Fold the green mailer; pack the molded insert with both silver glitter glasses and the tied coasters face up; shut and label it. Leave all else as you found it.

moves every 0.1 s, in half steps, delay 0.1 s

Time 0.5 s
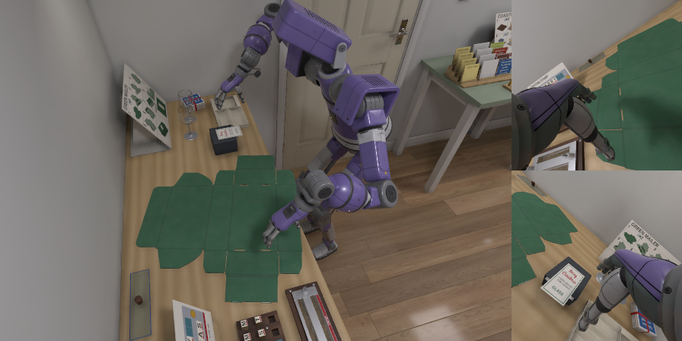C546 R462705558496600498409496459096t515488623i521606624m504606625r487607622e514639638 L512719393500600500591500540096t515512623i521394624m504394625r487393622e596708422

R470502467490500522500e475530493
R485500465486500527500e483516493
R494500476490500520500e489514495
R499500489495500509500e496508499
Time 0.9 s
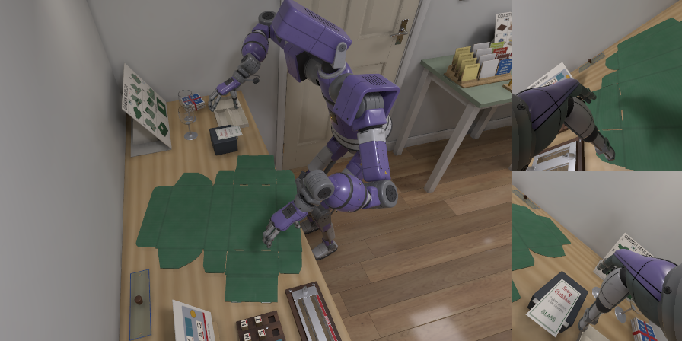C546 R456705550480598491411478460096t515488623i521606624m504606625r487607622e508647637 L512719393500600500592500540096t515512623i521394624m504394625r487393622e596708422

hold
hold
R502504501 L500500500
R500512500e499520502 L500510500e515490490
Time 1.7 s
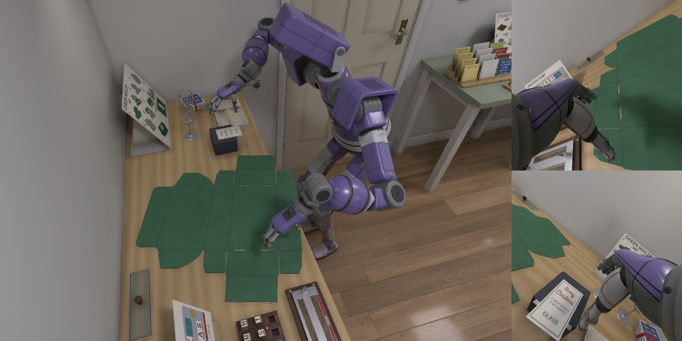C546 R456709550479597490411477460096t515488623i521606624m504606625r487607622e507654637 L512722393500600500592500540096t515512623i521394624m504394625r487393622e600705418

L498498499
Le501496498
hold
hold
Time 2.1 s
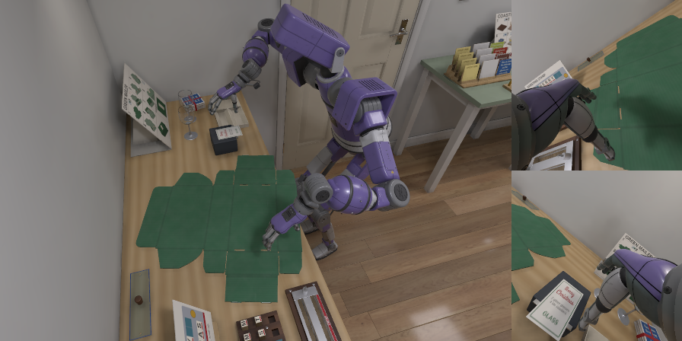C546 R456709550479597490411476461096t515488623i521606624m504606625r487607622e507655637 L512722393500600500592500540096t515512623i521394624m504394625r487393622e602703416

B499502499
B497506498
B495511496
B492516494
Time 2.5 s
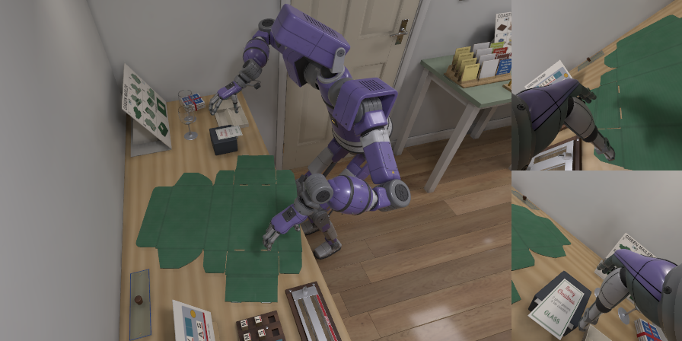C546 R457709550479597490411477461096t515488623i521606624m504606625r487607622e509655636 L513722393500600500592500540096t515512623i521394624m504394625r487393622e603703416

B490520493
B488524492
B486528490
B485532488
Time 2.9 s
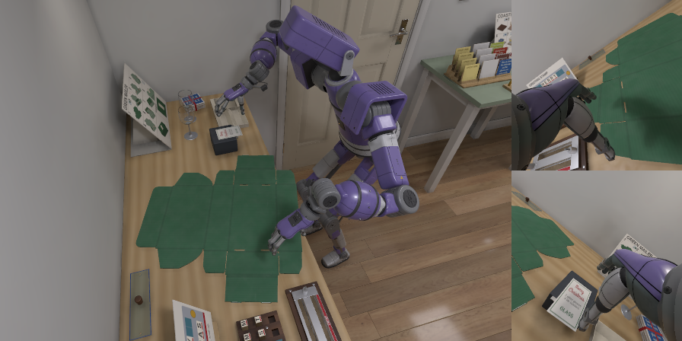C546 R465709546479597491410477463096t515488623i521606624m504606625r487607622e517656632 L517722388500600500593500538096t515512623i521394624m504394625r487393622e607703410

B483535487
B482537487
B481538486
B482538486
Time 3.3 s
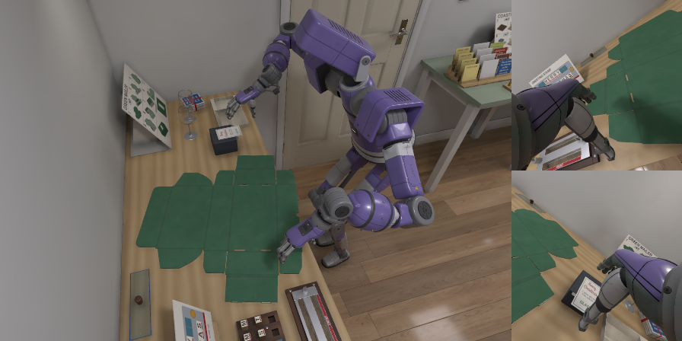C546 R478709540478597492409477466096t515488623i521606624m504606625r487607622e533656624 L525722380500600500594500534096t515512623i521394624m504394625r487393622e615703398

L500500500 B481539486
B482538486
B482538486
B483535487
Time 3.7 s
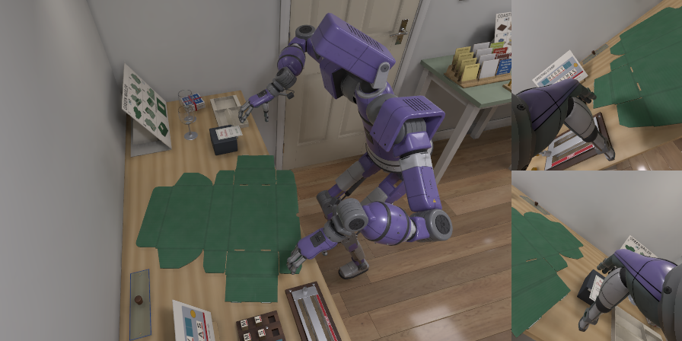C546 R492709532478597493408476470096t515488623i521606624m504606625r487607622e551656614 L532722370500600500595500530096t515512623i521394624m504394625r487393622e623703386

B484533488
B486530489
B487526491
B489522492
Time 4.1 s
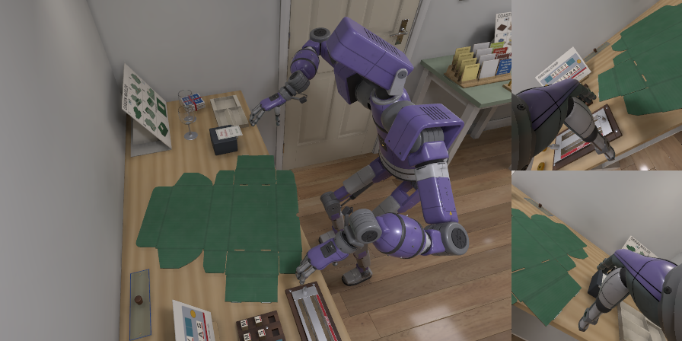C546 R502709526477597493407476473096t515488623i521606624m504606625r487607622e565656605 L537722363500600500596500528096t515512623i521394624m504394625r487393622e629703374

B491517494
B494513495
B496508497
hold
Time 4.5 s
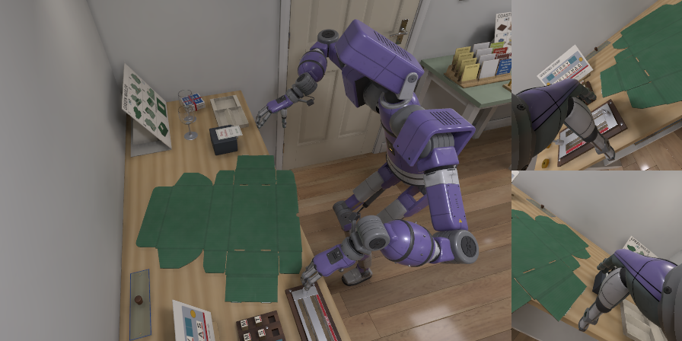C546 R509709522477597494406476475096t515488623i521606624m504606625r487607622e573656600 L541722358500600500597500526096t515512623i521394624m504394625r487393622e633703368

hold
hold
hold
hold
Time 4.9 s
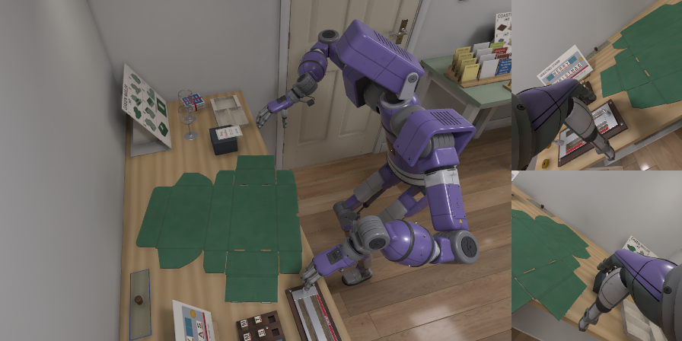C546 R509709522477597494406477475096t515488623i521606624m504606625r487607622e574655600 L541722358500600500597500525096t515512623i521394624m504394625r487393622e633703367

hold
hold
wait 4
R497500503500502500500
R491498512499506502500
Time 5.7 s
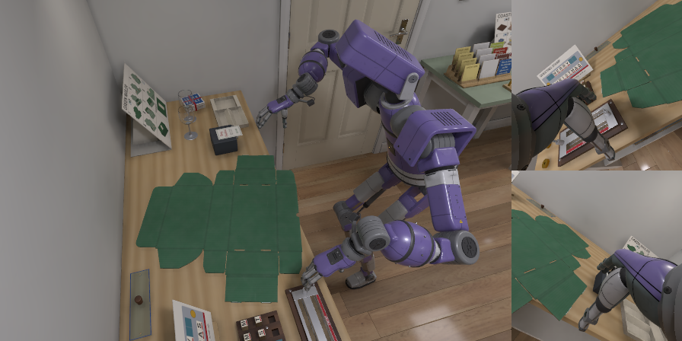C546 R510709522477597494406477475096t515488623i521606624m504606625r487607622e574655600 L541722358500600500597500525096t515512623i521394624m504394625r487393622e633703367

R481498526499512504500
R471498538498518506500
R464502548498522506500
R461506554499526504500e515572504
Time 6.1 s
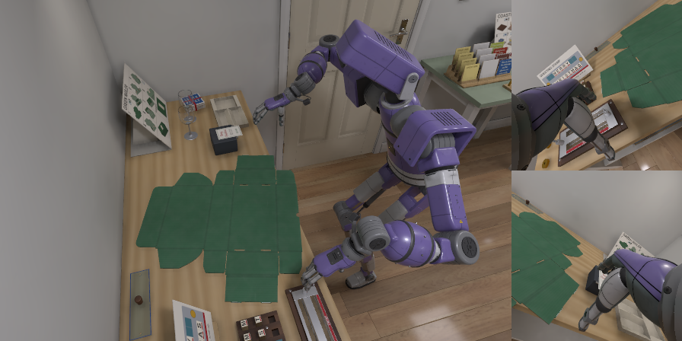C546 R506709527475597495405474483096t515488623i521606624m504606625r487607622e576661601 L541722358500600500597500525096t515512623i521394624m504394625r487393622e633703367

R461514554497528503500e512592495
R461522543496528501500e502602484
R466532528495528495500e487606470
R465536505496524493500e471610453
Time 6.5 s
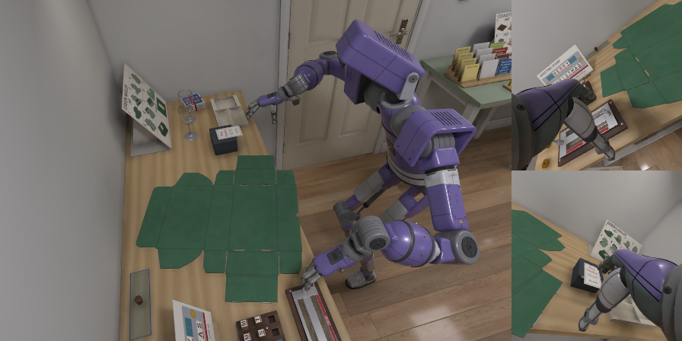C546 R498712537472596498404472502096t515488623i521606624m504606625r487607622e579679600 L541722358500600500597500525096t515512623i521394624m504394625r487393622e633703367

R466538479496516491500e458604439
R469536454495510486500e448596424
R473528431496504484500e439582411
R478518413499498487500e434562406
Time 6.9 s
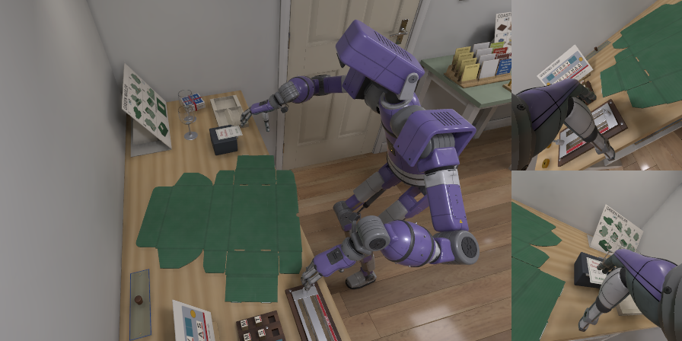C546 R490720532481598497403482516096t515488623i521606624m504606625r487607622e570701588 L541722358500600500597500525096t515512623i521394624m504394625r487393622e633703367

R483506402501492488500e433546401
R486492399503488488500e435530402
R491484402505488491500e441514410
R496482414505488495500e452506423
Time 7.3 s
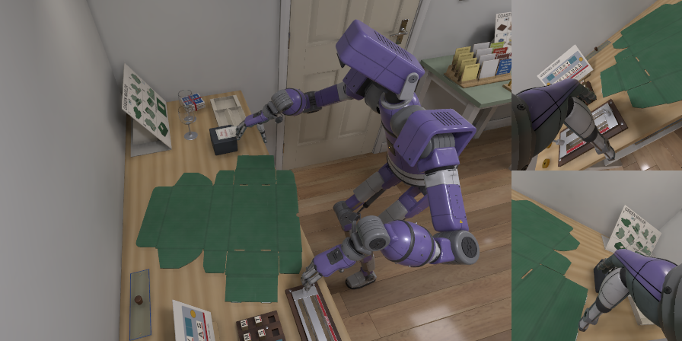C546 R487721512491600497401491510096t515488623i521606624m504606625r487607622e556711567 L541722358500600500597500525096t515512623i521394624m504394625r487393622e633703367

R500482430505490497500e463500436
R501484451505492497500e475498454
R501488471502494499500
R501496488
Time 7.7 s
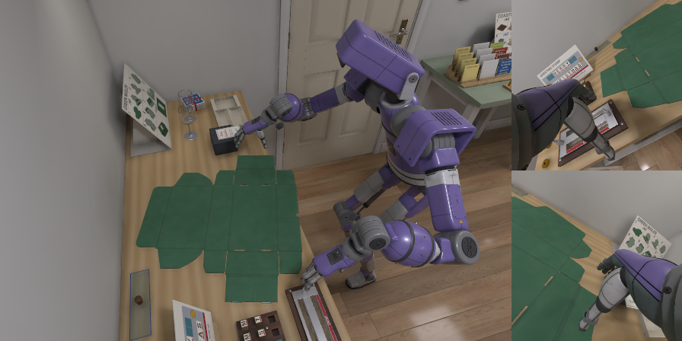C546 R487717499493600500400493503096t515488623i521606624m504606625r487607622e548711553 L541722358500600500597500525096t515512623i521394624m504394625r487393622e633703367

hold
hold
hold
R495514505499500498500 L461506508499504502500
R487528509500500494500 L419514516499506504500
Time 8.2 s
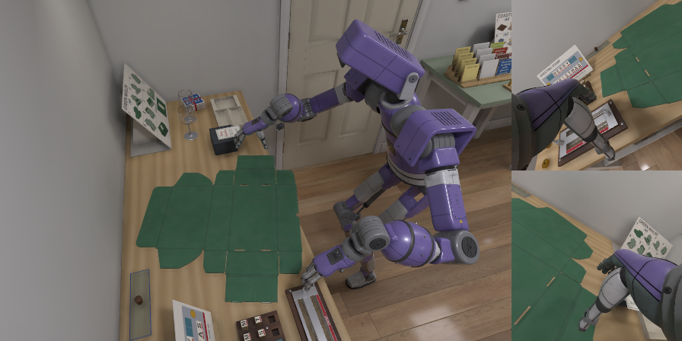C546 R487717498493600500400493502096t515488623i521606624m504606625r487607622e547711552 L541722358500600500597500525096t515512623i521394624m504394625r487393622e633703367

R482536512500500492500 L399516521499508504500
R482536512500500494500 L399516521498508506500
R484536512500500494500 L401516521498508506500
R487534511500500494500 L401516521498510506500
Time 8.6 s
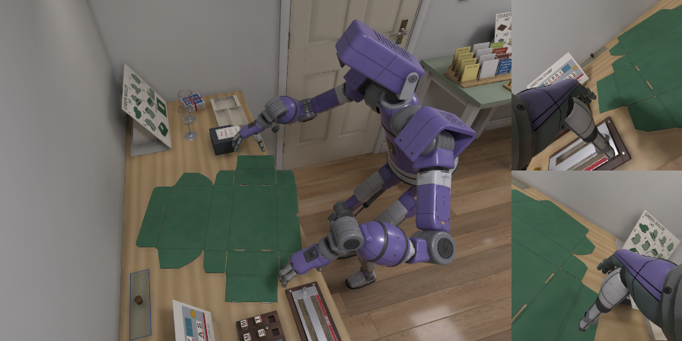C546 R484723500498600500400498502096t515488623i521606624m504606625r487607622e549712553 L522726362498600500598502520096t515512623i521394624m504394625r487393622e617705370

R487536511500500494500 L399516521498510508500
R487536509500500494500 L402516519498508508500
R490536508500500494500 L401516521498508506500
R490536506499500496500 L402518519498508506500
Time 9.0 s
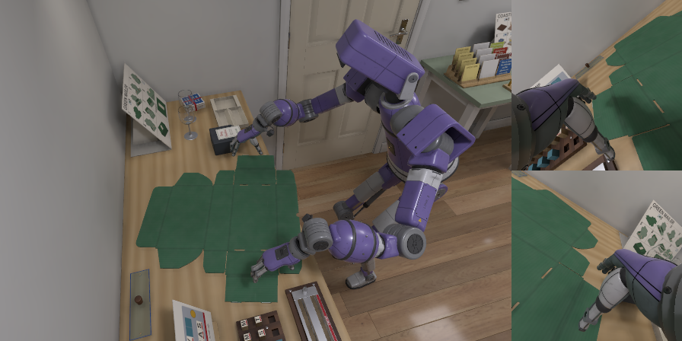C546 R481731502503600500400503502096t515488623i521606624m504606625r487607622e550713553 L502729366494600500599506514096t515512623i521394624m504394625r487393622e599706376

R490536506499500496500 L409528515498508501500
R492538506 L418540511499510498500
R495536505 L438556506500510494500
R499534502500500500500 L456568501499508487500
